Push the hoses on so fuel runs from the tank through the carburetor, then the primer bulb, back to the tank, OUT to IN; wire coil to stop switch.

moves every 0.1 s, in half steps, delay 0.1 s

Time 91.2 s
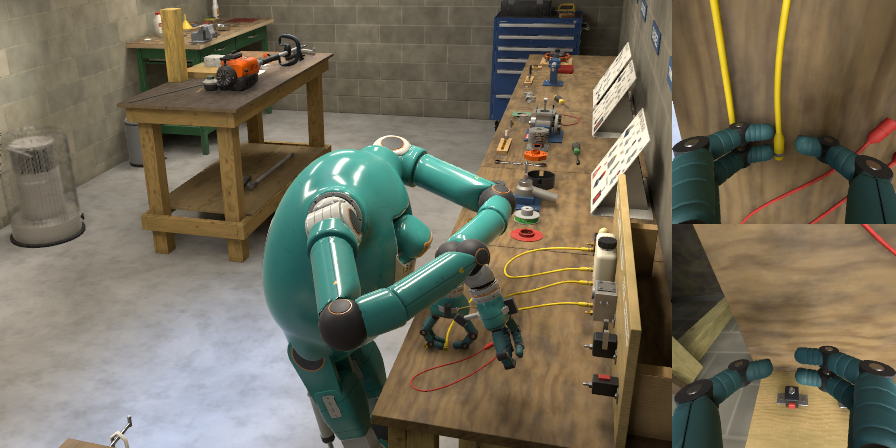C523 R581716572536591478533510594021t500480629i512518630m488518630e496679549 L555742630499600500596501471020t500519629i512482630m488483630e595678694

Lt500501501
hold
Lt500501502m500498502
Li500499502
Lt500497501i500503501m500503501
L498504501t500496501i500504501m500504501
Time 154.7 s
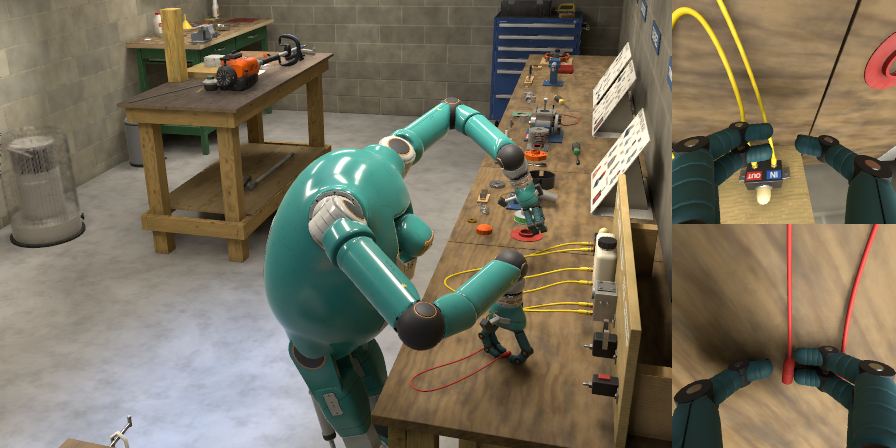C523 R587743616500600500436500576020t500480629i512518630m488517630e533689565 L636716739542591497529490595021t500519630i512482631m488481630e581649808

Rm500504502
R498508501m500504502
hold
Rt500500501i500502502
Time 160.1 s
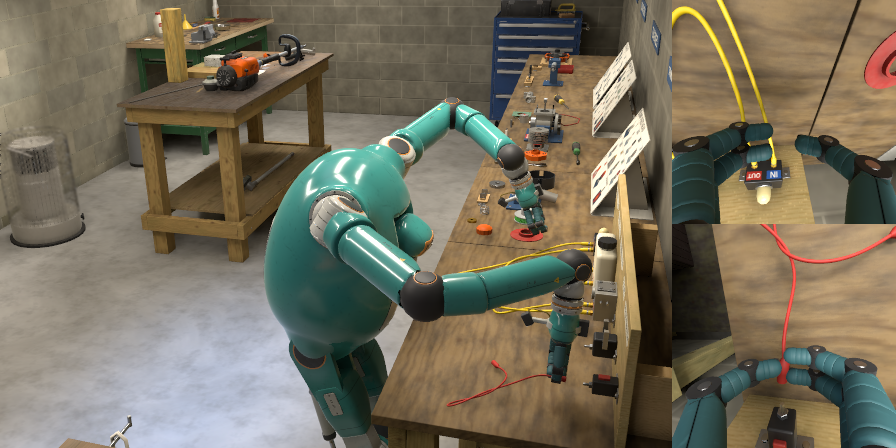C523 R601724567489598484530518594002t500489629i512508631m488509631e534672561 L636716739542591497529490595021t500519630i512482631m488481630e581648808

hold
hold
hold
R507500496500494500500
R514500491501488502500
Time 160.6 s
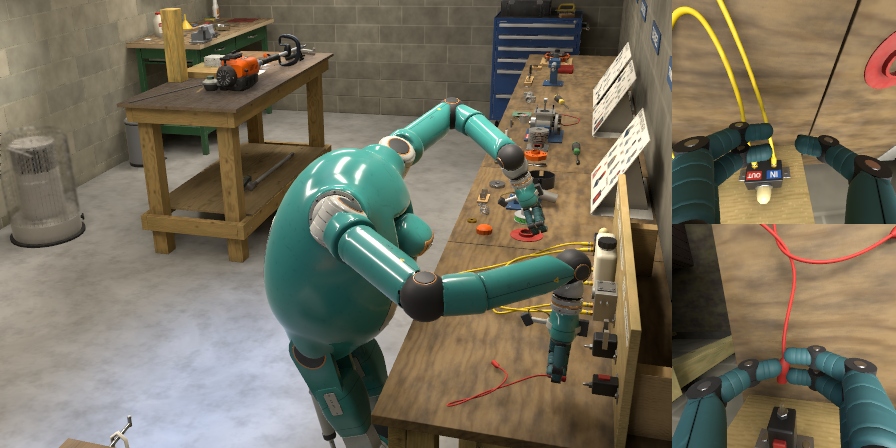C523 R601724567490598484530518594002t500489629i512508631m488509631e534672561 L636716739542591497529490595021t500519630i512482631m488481630e581648808

R516500493501484502500
R516500493501484502500
R516500491501484502500
R516500491500486500500
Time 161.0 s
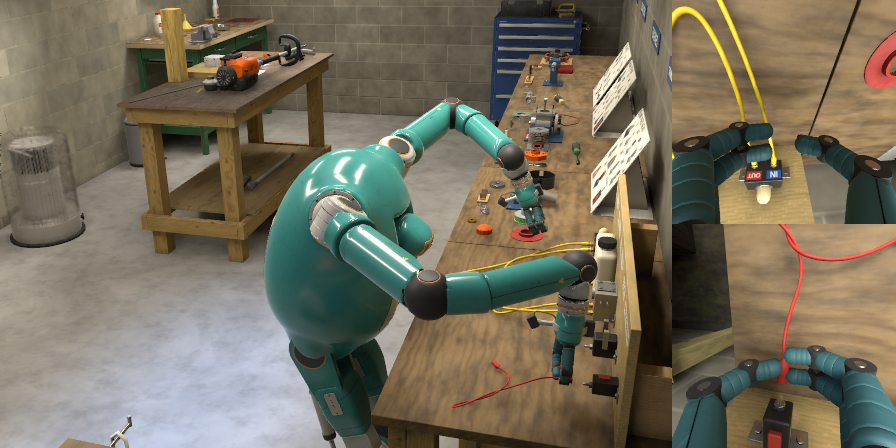C523 R604724565490598484520518596002t500489629i512508631m488509631e537671563 L636716739542591497529490595021t500519630i512482631m488481630e581648808

R513502494500492500500
R511502494
R510502497
R508502498
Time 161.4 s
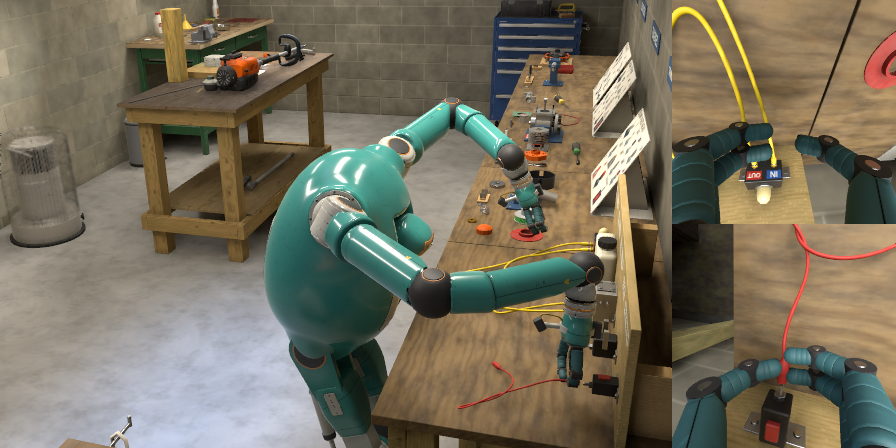C523 R607724564491598483513518598002t500489629i512508631m488509631e539671564 L636716739542591497529490595021t500519630i512482631m488481630e581648808

R506502498
R506502498
R506502498
R506500498
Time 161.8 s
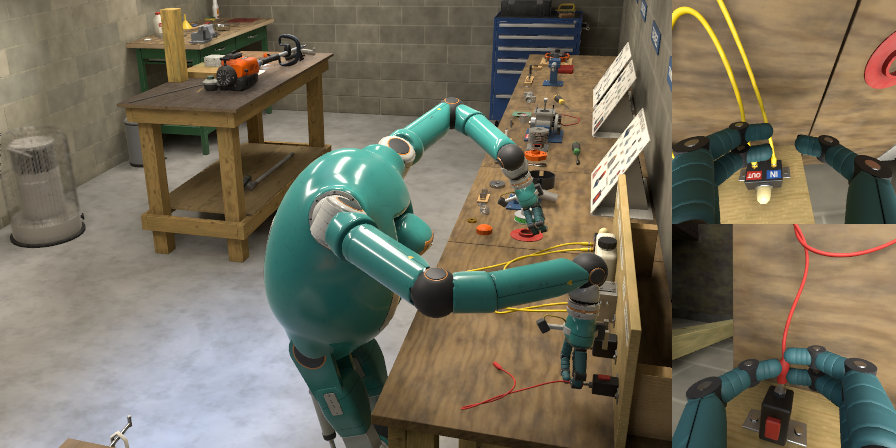C523 R608725563491598484513518598002t500489629i512508631m488509631e540672565 L636716739542591497529490595021t500519630i512482631m488481630e581648808

R506500498
R508500498t500511493i500490494m500490494
R510500497t500512492i500489493m500489493
R511500496t500514491i500488493m500488493
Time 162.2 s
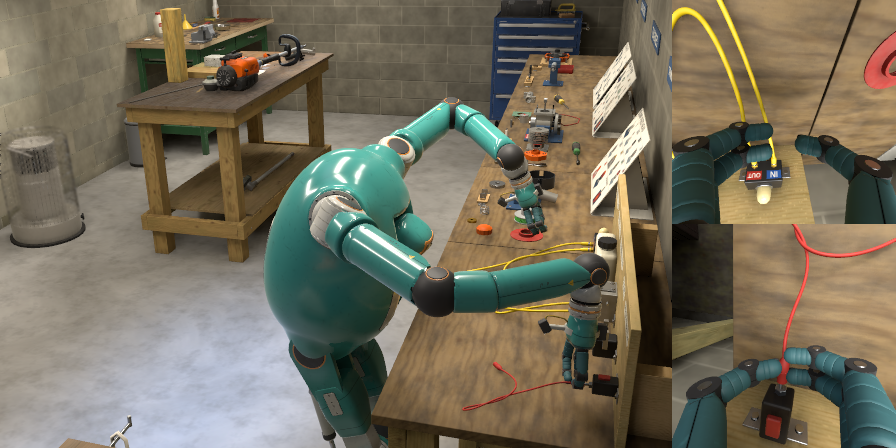C523 R609725563491598484513518598002t500489629i512508631m488509631e541672565 L636716739542591497529490595021t500519630i512482631m488481630e581648808

R513500496
R516500497
R518500496m500487493
R519500494
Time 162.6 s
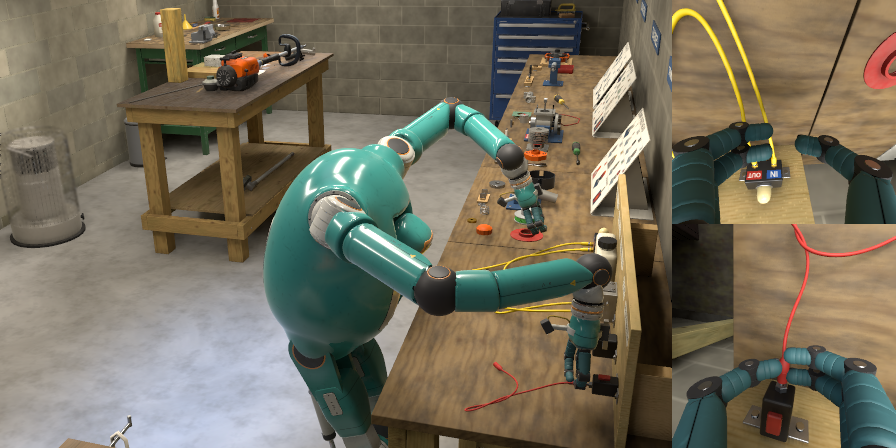C523 R610725563491598484513518598002t500490629i512508631m488509631e542672566 L636716739542591497529490595021t500519630i512482631m488481630e581648808

R515500495
R516500497
hold
hold
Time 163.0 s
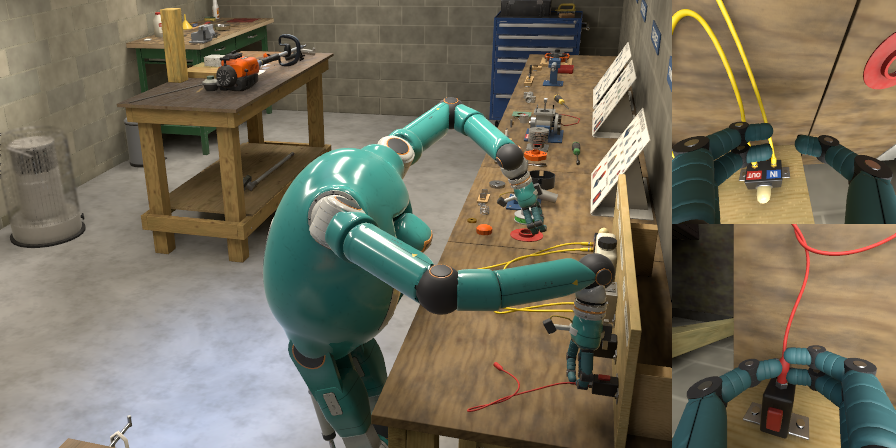C523 R611725562490598484513518598002t500490629i512508631m488509631e543672567 L636716739542591497529490595021t500519630i512482631m488481630e581648808

hold
hold
hold
R511500496
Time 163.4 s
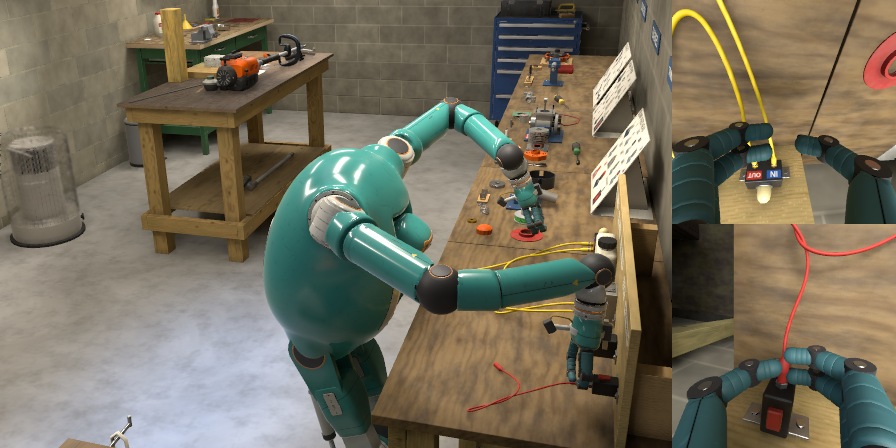C523 R611725562490598484513518598002t500490629i512508631m488509631e543672567 L636716739542591497529490595021t500519630i512482631m488481630e581648808

R508500498
R502500499
R501500502
R500500500
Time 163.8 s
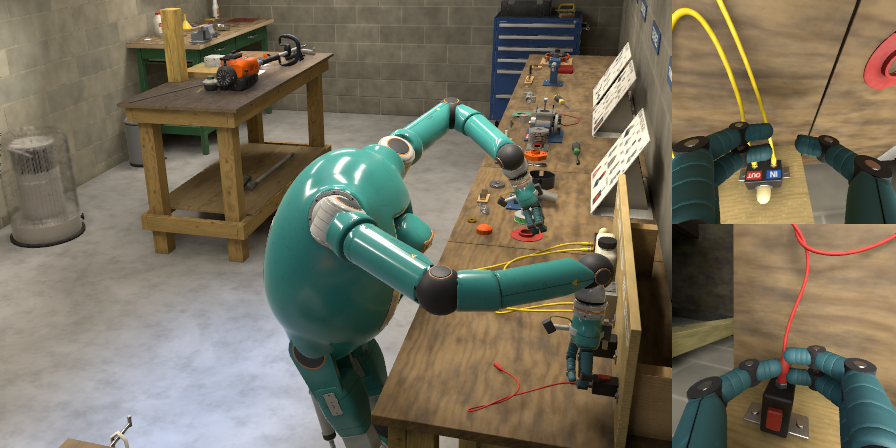C523 R611725562491598483513518597002t500489630i512508631m488509631e542672566 L636716739542591497529490595021t500519630i512482631m488481630e581648808

hold
R500502500
Rt500511493i500491494m500490494
Rt500510494i500491495m500490495
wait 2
Rt500509494i500493495m500492495
Rt500502497i500500498m500499497
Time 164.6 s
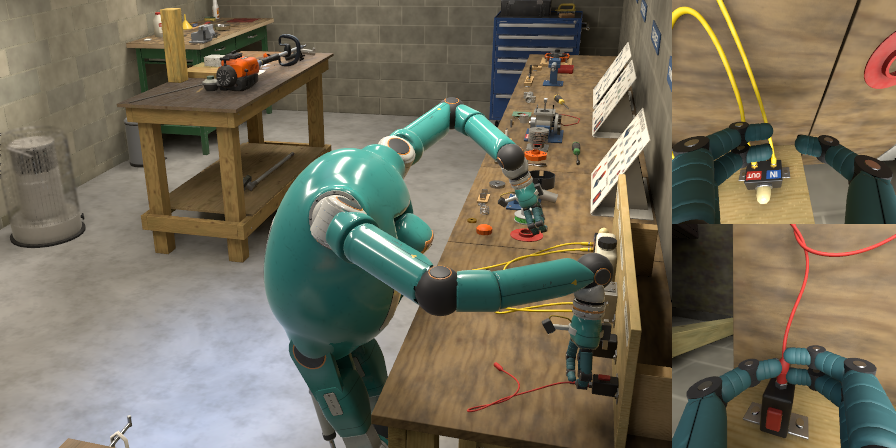C523 R611725563491598483513518598002t500489630i512508631m488509631e542672566 L636716739542591497529490595021t500519630i512482631m488481630e581648808

Rt500494499i500508499m500507499
Rt500492500i500510500m500509500
Rt500492501i500510500m500509500
Ri500505501m500505501
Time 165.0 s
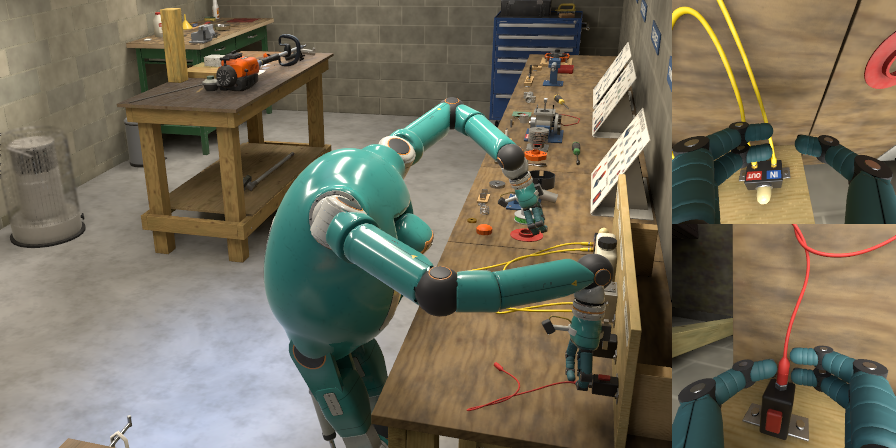C523 R611725563491598483513518598015t500483629i512515630m488516631e542672566 L636716739542591497529490595021t500519630i512482631m488481630e581648808

R500498500t500498500m500502500
hold
Rt500501500
hold
R501500497
hold
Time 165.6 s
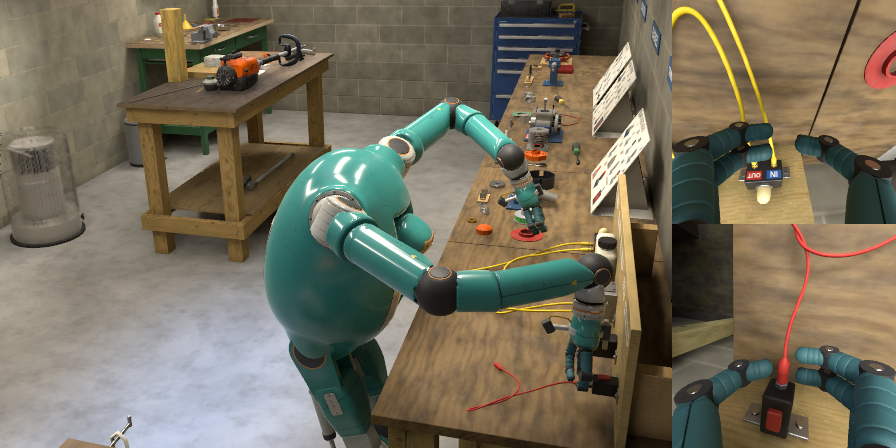C523 R611725563491598483513518598021t500481629i512519631m488519631e542672566 L636716739542591497529490595021t500519630i512482631m488481630e581648808

R501500497
hold
R499500498
hold
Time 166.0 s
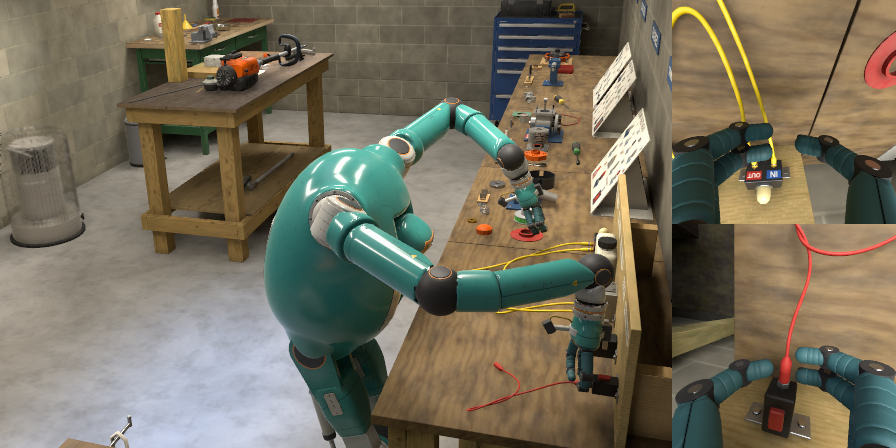C523 R611725562491598483513518598021t500481629i512519631m488519631e542671566 L636716739542591497529490595021t500519630i512482631m488481630e581648808

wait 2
R499488503
R496476506
R481466513501498497500
R462464519500492494500
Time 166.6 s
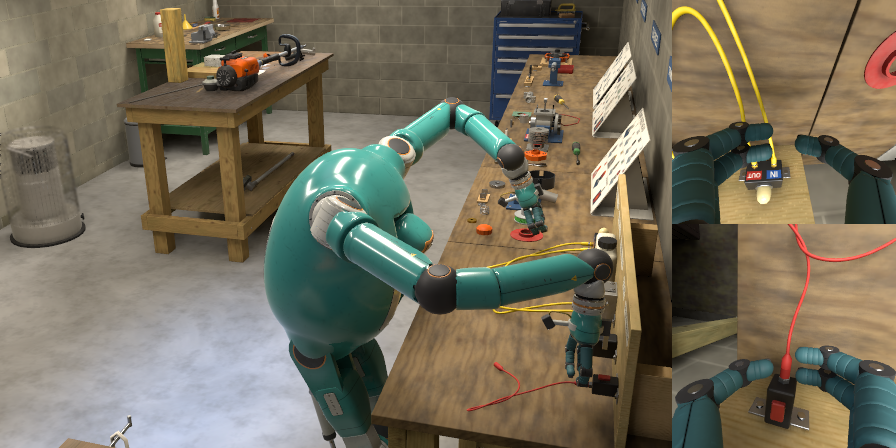C523 R610721563492598484513517598021t500481629i512519631m488519631e542670566 L636716739542591497529490595021t500519630i512482631m488481630e581648808

R455476517498478482500
R456490514498460473500
R457498516496450474500
R459500522493446477500
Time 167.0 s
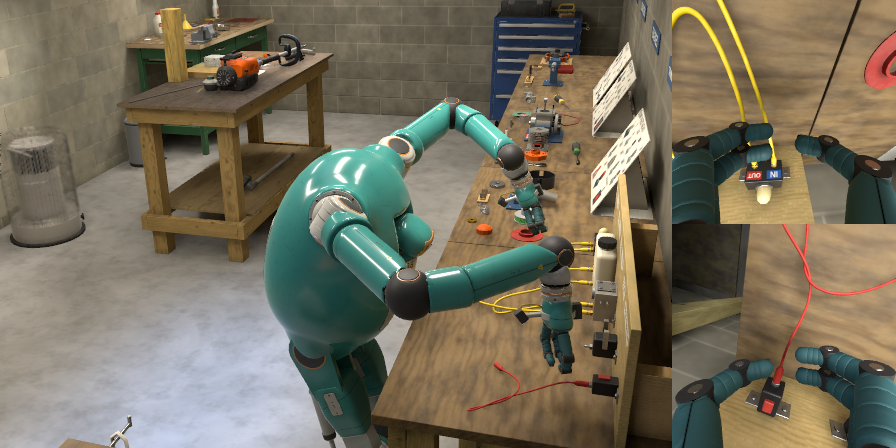C523 R601717566510598481494519598021t500481629i512519631m488519631e527668557 L636716739542591497529490595021t500519630i512482631m488481630e581648808

R461502529491446484500
R463504535488444489500e441478486
R469508540485444494500e457480491
R472510543483444499500
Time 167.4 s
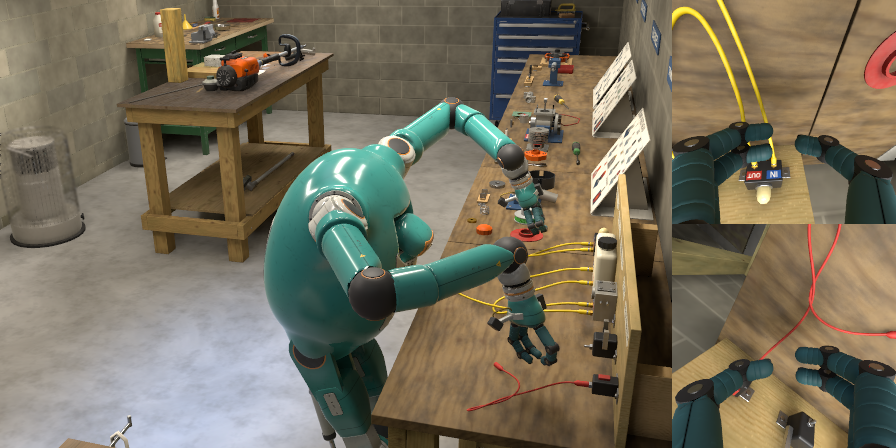C523 R593717573529594481458531585021t500481629i512519631m488519631e510665552 L636716739542591497529490595021t500519630i512482631m488481630e581648808

R476512543482444502500
R481512544483444506500
R483514545485446511500
R483514545485446513500
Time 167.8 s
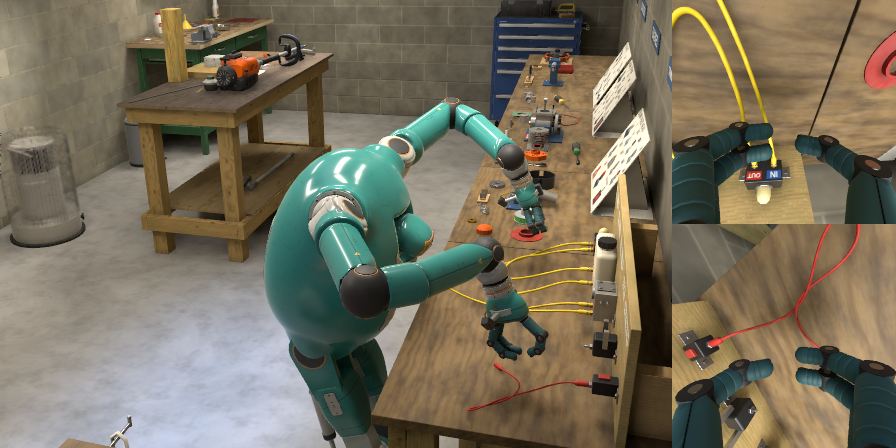C523 R588720583535592482426539555021t500481629i512519631m488519631e506663551 L636716739542591497529490595021t500519630i512482631m488481630e581648808

R485516543489446516500
R486518540492446520500
R488522540495446523500
R489522537496448527500
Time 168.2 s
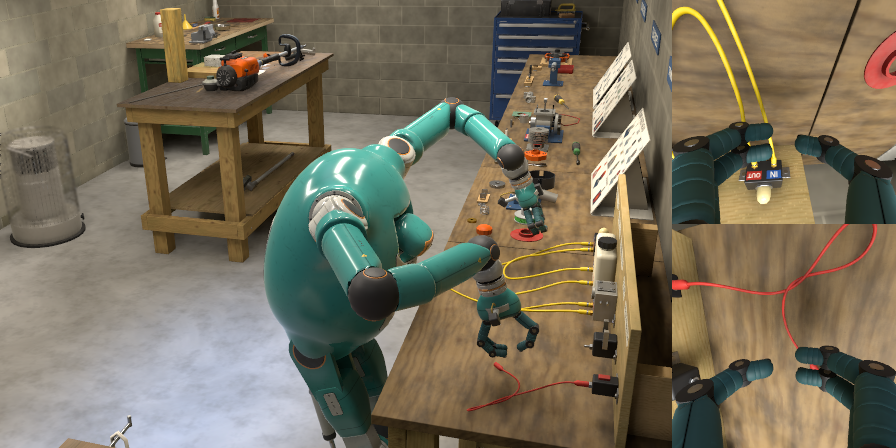C523 R585724593529595488406530517021t500481629i512519631m488519631e510665552 L636716739542591497529490595021t500519630i512482631m488481630e581648808

R490524533499448530500
R491524530504450530500
R492524526506456530500
R495522523506464525500
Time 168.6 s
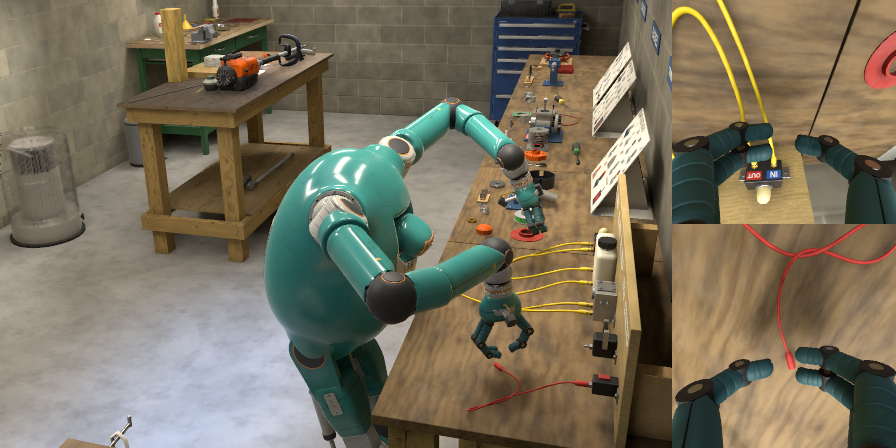C523 R582729600510599497403509480021t500481629i512519631m488519631e518668554 L636716739542591497529490595021t500519630i512482631m488481630e581648808

R495518518503476516500
R494516515502488506500
R496510508
R499504503500500500500
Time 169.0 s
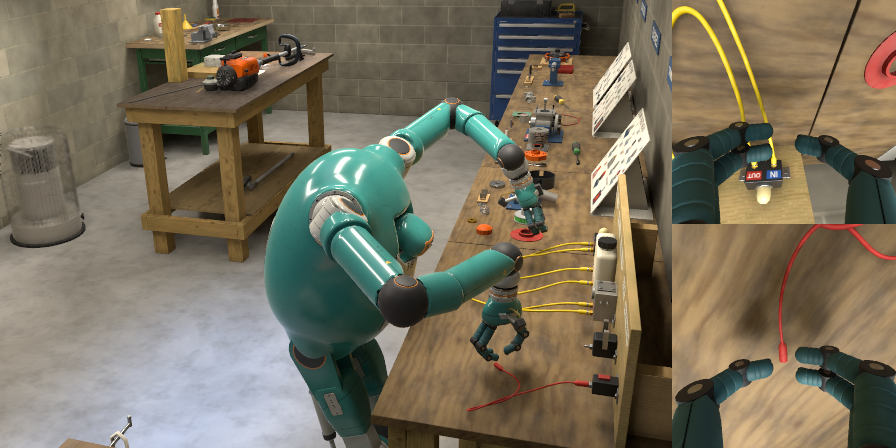C523 R581733604500600500406500465021t500481629i512519631m488519631e524671556 L636716739542591497529490595021t500519630i512482631m488481630e581648808

hold
hold
hold
R502508499
R501520497
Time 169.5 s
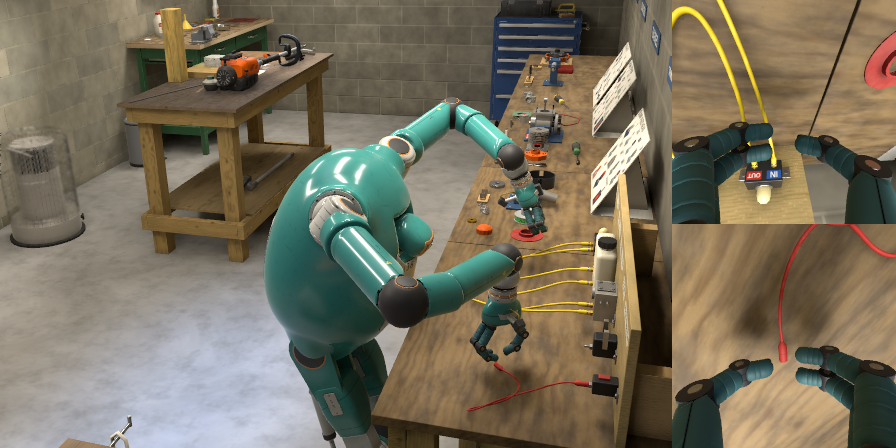C523 R581733604500600500406500465021t500481629i512519631m488519631e524672556 L636716739542591497529490595021t500519630i512482631m488481630e581648808

R501532497
R503534497
R502528499
R500522500
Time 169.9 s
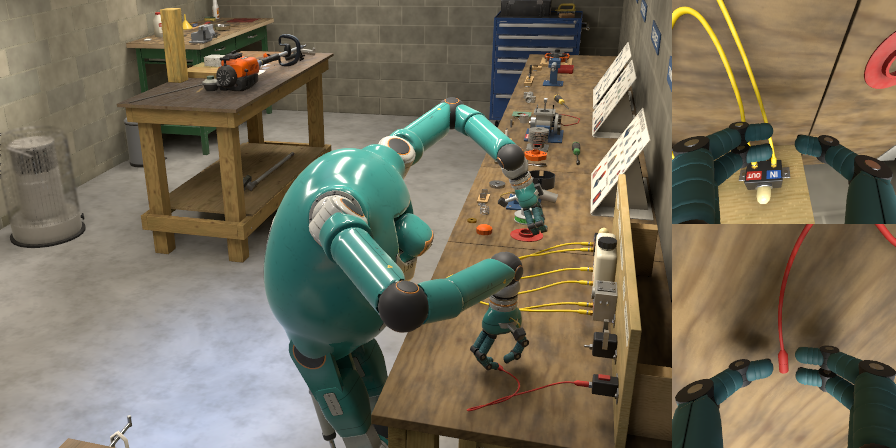C523 R582739603500600500406500465021t500481629i512519631m488519631e524675557 L636716739542591497529490595021t500519630i512482631m488481630e581648808

R500516500
R500512500
R500508500
hold
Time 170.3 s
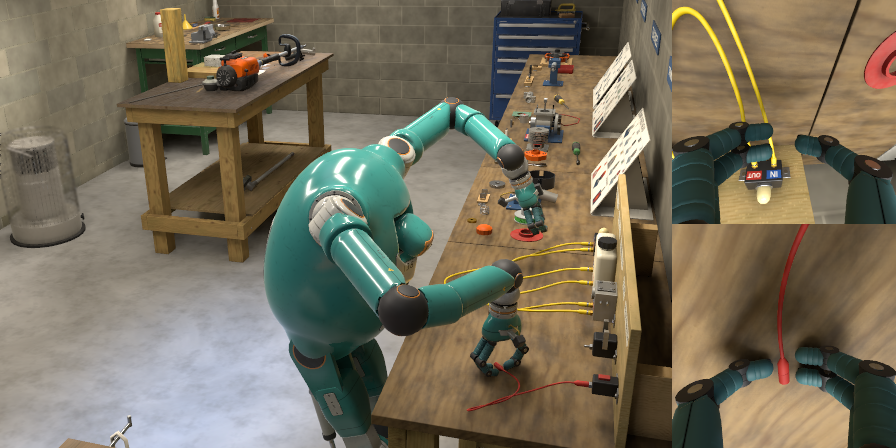C523 R581742603500600500406500465021t500481629i512519630m488519630e524676557 L636716739542591497529490595021t500519630i512482631m488481630e581648808

hold
Rm500500501
Rt500499501
Ri500499501
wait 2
R500504500t500504501i500495501m500495501
Rt500504500
R500504500t500504500i500495500m500495500
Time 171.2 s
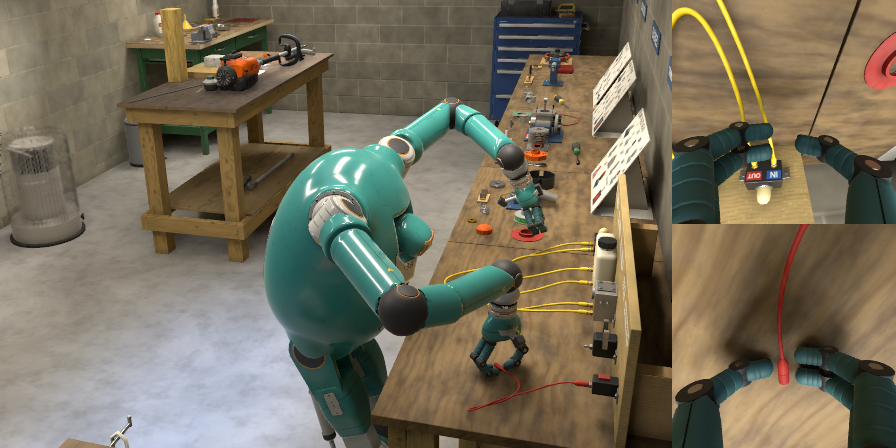C523 R581742603500600500406500465019t500481629i512517630m488518630e524676557 L636716739542591497529490595021t500519630i512482631m488481630e581648808

Rt500503500i500495500m500495500
Rt500503500i500495500m500495500
Rt500503500i500495500m500496500
Rt500499500i500495500m500501500
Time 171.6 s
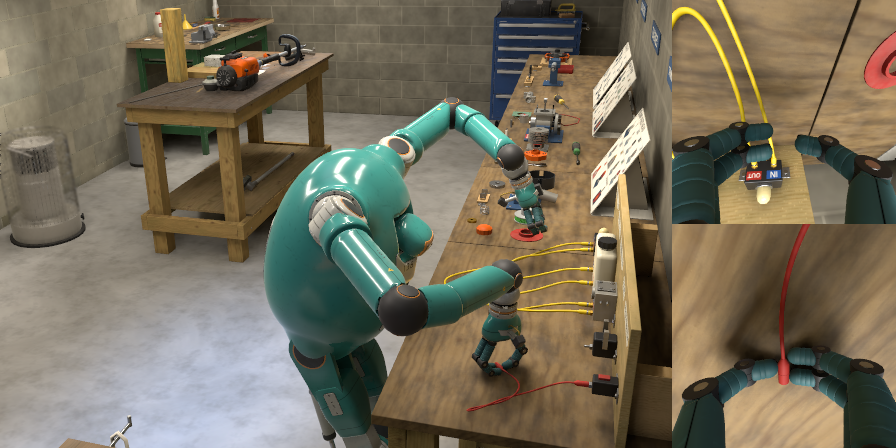C523 R582742603500600500406500465008t500486629i512511630m488512630e524676557 L636716739542591497529490595021t500519630i512482631m488481630e581648808

Ri500495500
Rt500502499i500498499m500498499
Rt500508496i500496497m500493497
Rt500513493i500492495m500489495
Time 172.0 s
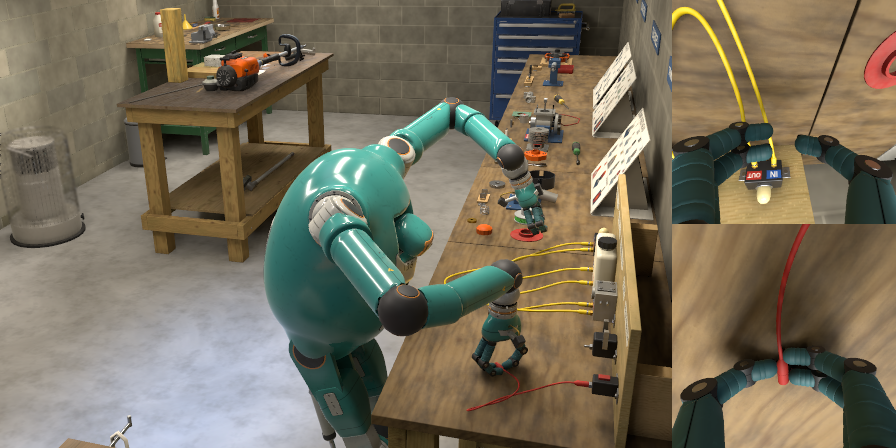C523 R581743603500600500406500465007t500485629i512507630m488511630e524676557 L636716739542591497529490595021t500519630i512482631m488481630e581648808

Rt500513492i500491494m500489494
Ri500490495m500489495
Rt500512493
hold
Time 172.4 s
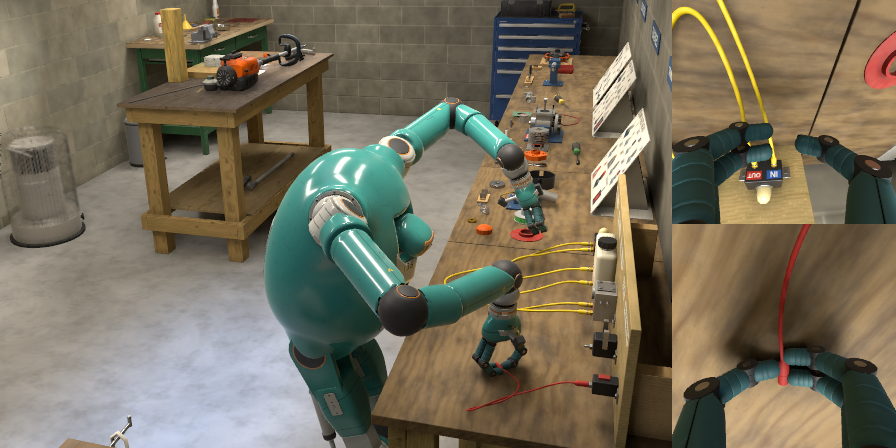C523 R581743603500600500406500465003t500488628i512507629m488510629e524676557 L636716739542591497529490595021t500519630i512482631m488481630e581648808

hold
hold
hold
hold
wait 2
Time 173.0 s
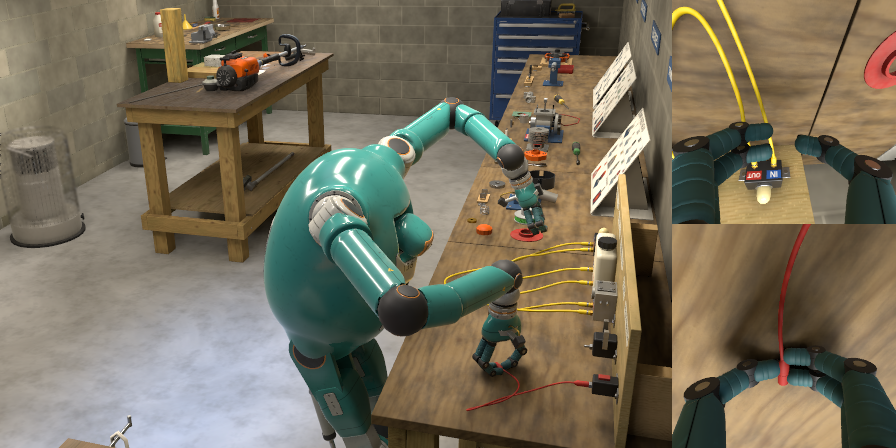C523 R581743603500600500406500465003t500488628i512507630m488509630e524676557 L636716739542591497529490595021t500519630i512482631m488481630e581648808

hold
hold
hold
hold
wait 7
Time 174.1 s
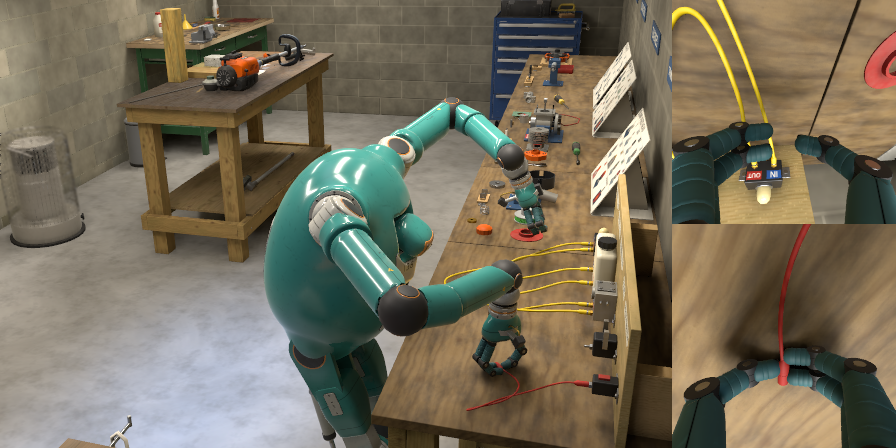C523 R581743603500600500406500465003t500488628i512507630m488509630e524676557 L636716739542591497529490595021t500519630i512482631m488481630e581648808

hold
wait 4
R500494500
R500484500
R502474499
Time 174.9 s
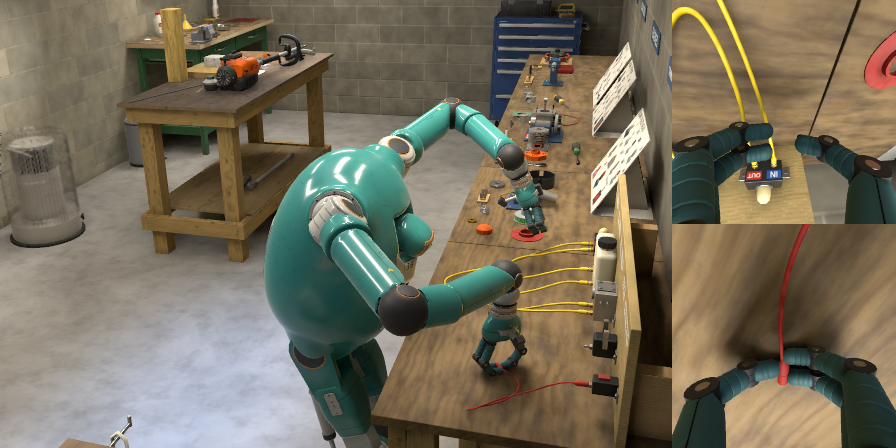C523 R581742603500600500406500465003t500488628i512507630m488509630e524676557 L636716739542591497529490595021t500519630i512482631m488481630e581648808

R500472500500502500500
R498472501498512494500
R500470500496526487500
R504468501498542480500t500511494m500490495
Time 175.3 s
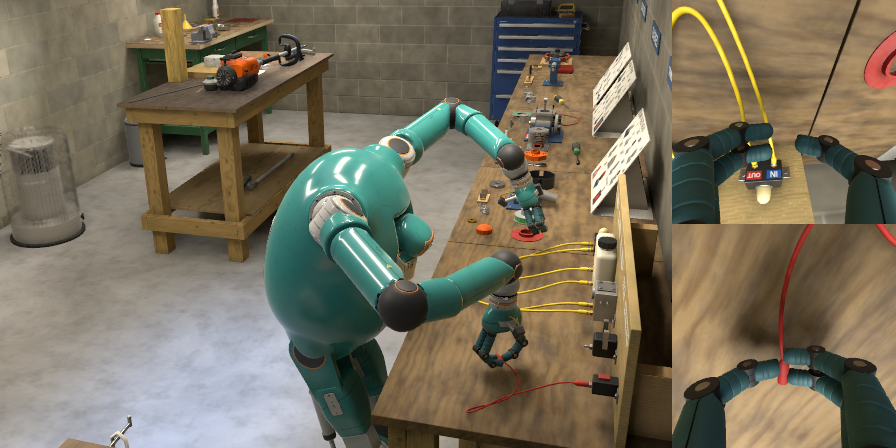C523 R581736604502600499405502469003t500488628i512507630m488509630e523673556 L636716739542591497529490595021t500519630i512482631m488481630e581648808

R507470502499554477500t500509495i500493496m500492496
R511472501501558479500
R515474501506560481500t500510495i500492496m500491496
R520476502511560482500t500511494i500491495m500490495
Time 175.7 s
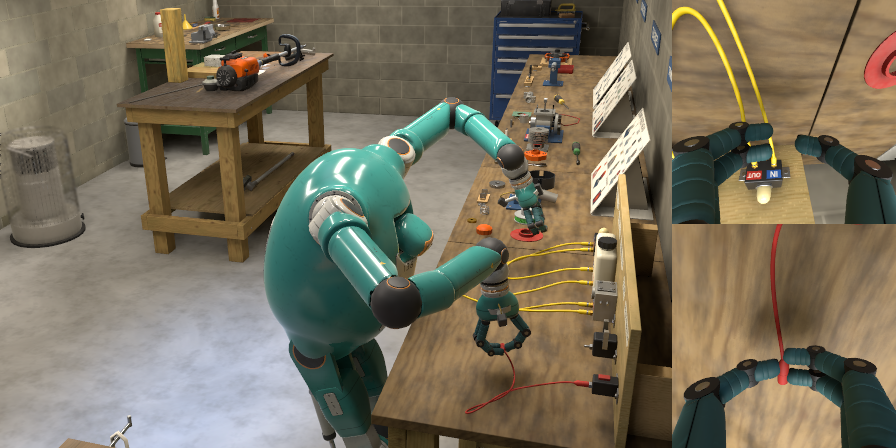C523 R583729604517598494402517505003t500488629i512507630m488509630e520671555 L636716739542591497529490595021t500519630i512482631m488481630e581648808

R524478503511560484500t500513492i500490494m500489494
R528482503514562485500i500489494
R530484503515562489500t500513492m500488494
R532486502516560493500e521504508
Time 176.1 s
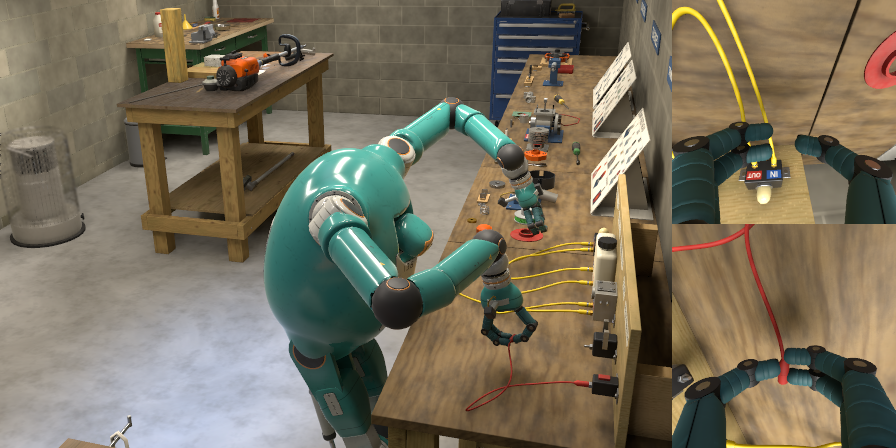C523 R589725604526596492418526550003t500489629i512507630m488509630e521672556 L636716739542591497529490595021t500519630i512482631m488481630e581648808

R534488501518560496500
R534492500519560500500
R533492498518560505500
R534494495518560509500
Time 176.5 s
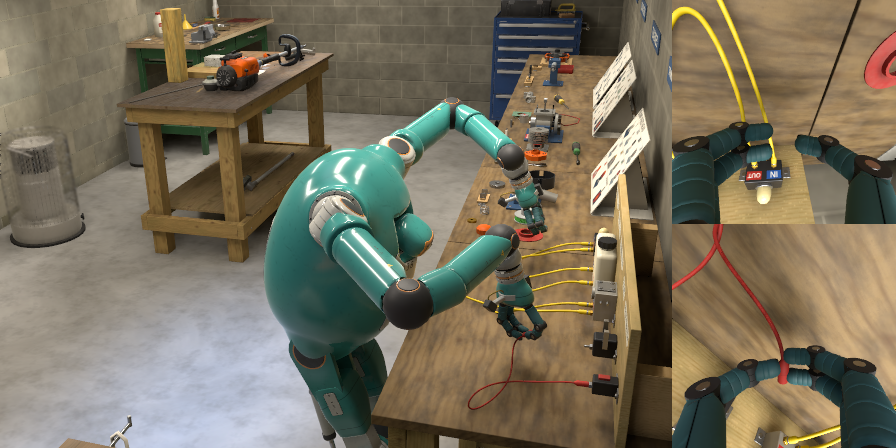C523 R596722604526596493450519585003t500488629i512507630m488509631e527674558 L636716739542591497529490595021t500519630i512482631m488481630e581648808

R534498495518560511500
R534500495518560515500
R534502493517558520500t500510494i500491495m500491495
R531504492516554522500t500510495i500492496
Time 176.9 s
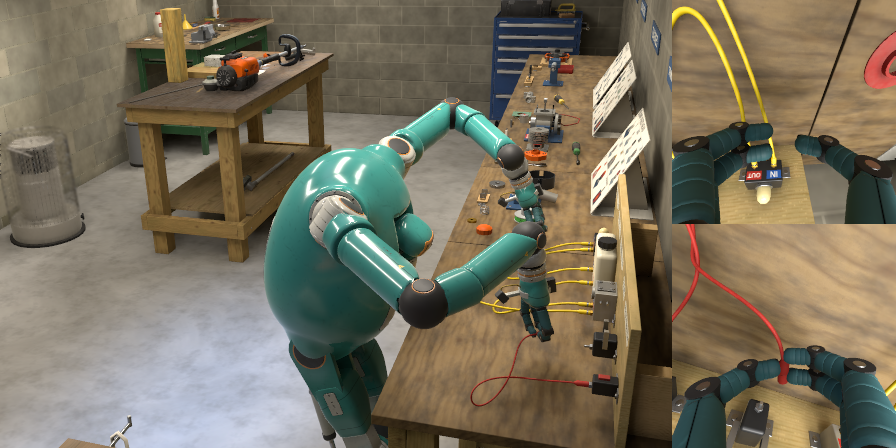C523 R603721603514599498493504600003t500488629i512507630m488509631e535676562 L636716739542591497529490595021t500519630i512482631m488481630e581648808

R531504492514548523500
R531506492510532518500
R531508492506518511500
R527508491
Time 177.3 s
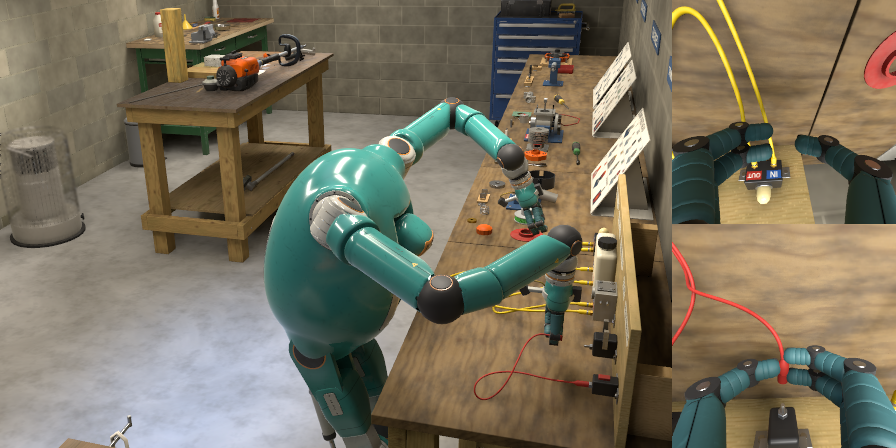C523 R610722602498600506527494596003t500488629i512507631m488509631e544677568 L636716739542591497529490595021t500519630i512482631m488481630e581648808

R523506493
R513504496
hold
R500500500
